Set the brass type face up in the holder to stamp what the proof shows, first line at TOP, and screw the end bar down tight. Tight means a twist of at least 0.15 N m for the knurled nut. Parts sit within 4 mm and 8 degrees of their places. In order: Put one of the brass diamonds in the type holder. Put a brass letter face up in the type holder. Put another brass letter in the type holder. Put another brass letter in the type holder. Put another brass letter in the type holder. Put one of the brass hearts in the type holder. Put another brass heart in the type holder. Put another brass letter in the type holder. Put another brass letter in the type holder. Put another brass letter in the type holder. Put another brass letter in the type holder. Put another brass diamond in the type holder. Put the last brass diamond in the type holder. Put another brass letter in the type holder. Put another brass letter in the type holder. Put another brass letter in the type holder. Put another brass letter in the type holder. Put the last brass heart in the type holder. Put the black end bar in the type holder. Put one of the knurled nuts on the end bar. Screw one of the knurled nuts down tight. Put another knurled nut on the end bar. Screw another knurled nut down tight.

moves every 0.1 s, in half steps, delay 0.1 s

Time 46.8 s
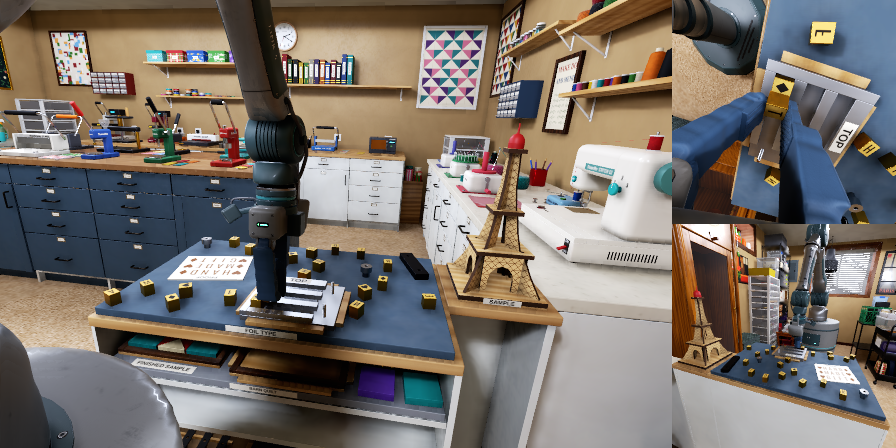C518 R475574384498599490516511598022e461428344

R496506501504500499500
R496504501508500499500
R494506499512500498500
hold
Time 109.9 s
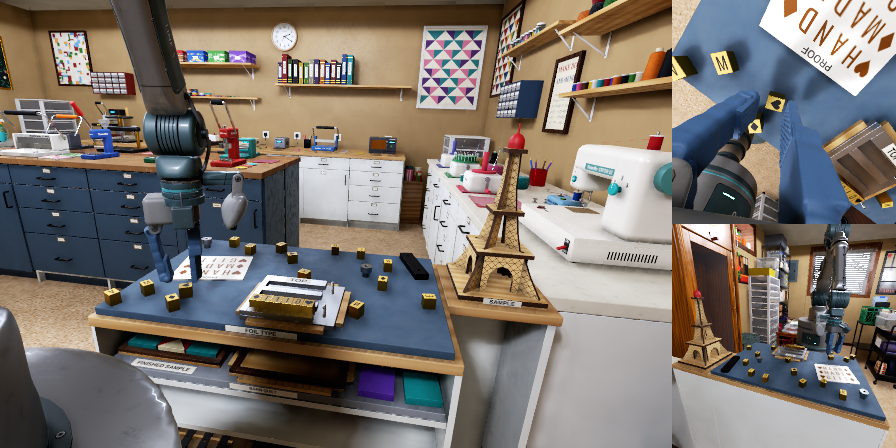C518 R435574397500600500594501533029e438427347

R501522496
R499532496501500498497
R499524497
R495510496
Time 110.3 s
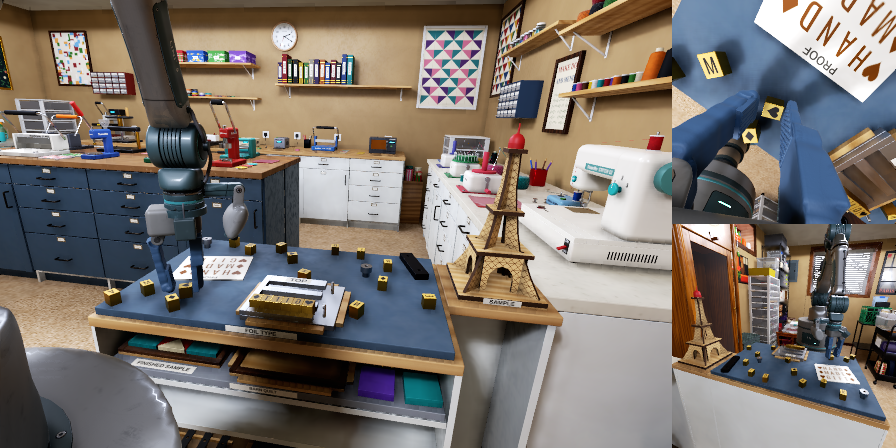C518 R435579397500600499594500533029e438430350

hold
hold
hold
R501498498501500503493
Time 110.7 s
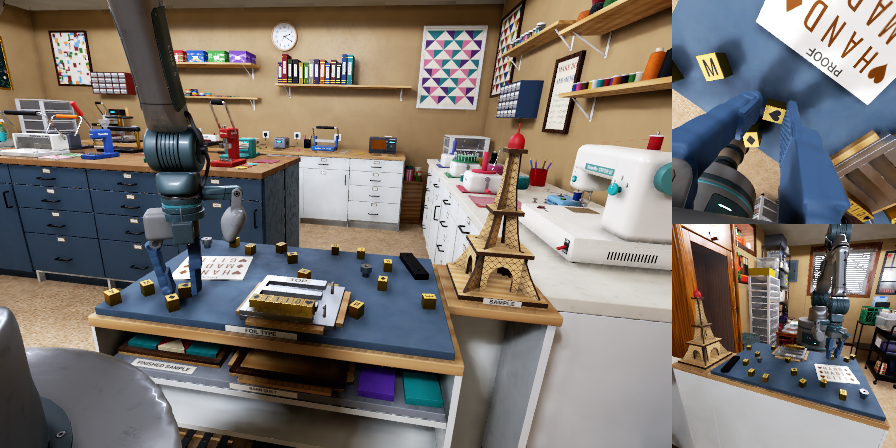C518 R435580396500600500594500533026e437431351

hold
R501498498500500500500
hold
hold
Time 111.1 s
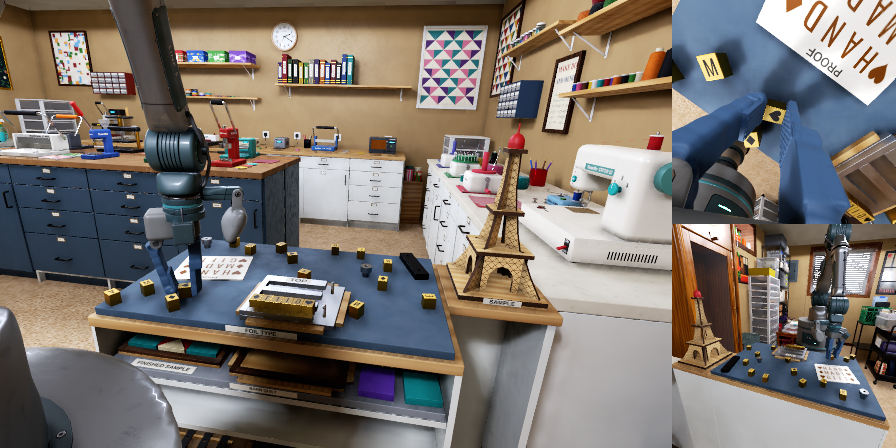C518 R435580396500600500594500533021e437431351

hold
R501488498
R501478498
R501462496
R505450498
